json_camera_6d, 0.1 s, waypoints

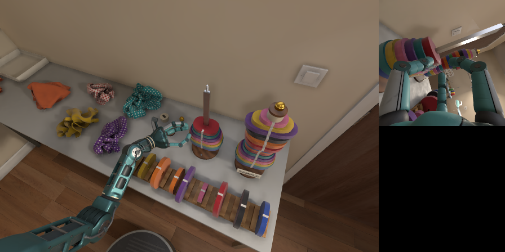R -14 17 803, 95 -30 5, 13 24 -96, 36, tips 0 -28 152, 22 13 151, -22 13 151. Base. Camera 1692, -6 -57 -82
{"arm": {"position": [-0.014, 0.017, 0.803], "rotation": [-0.278, -0.922, -0.268, 0.128, 0.241, -0.962], "gripper": 0.036, "thumb": [0.000, -0.028, 0.152], "index": [0.022, 0.013, 0.151], "middle": [-0.022, 0.013, 0.151]}, "base": [0.000, 0.000, 0.000]}

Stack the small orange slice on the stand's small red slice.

{"arm": {"position": [-0.013, 0.023, 0.790], "rotation": [-0.357, -0.927, -0.120, 0.084, 0.096, -0.992], "gripper": 0.043, "thumb": [0.000, -0.030, 0.152], "index": [0.026, 0.015, 0.152], "middle": [-0.026, 0.015, 0.152]}, "base": [0.000, 0.000, 0.000]}
